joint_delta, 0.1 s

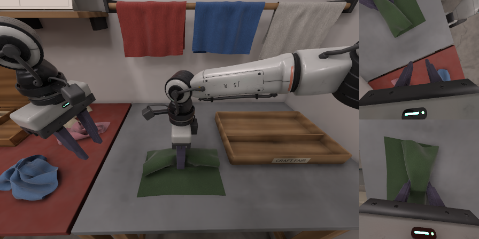R joints 110 9 -111 85 -69 74 -21, 463 -4 18, 1 0 -100, 100 1 1, 48. L joints 136 52 -122 115 -69 81 -53, 423 245 119, 12 0 -99, -95 30 -11, 44. Torso joints 209. Base. Camera 157 0 412, 80 0 -60, 0 -100 0

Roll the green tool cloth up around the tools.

R500500500500500500500499 L502505514559471478480505 B500500500
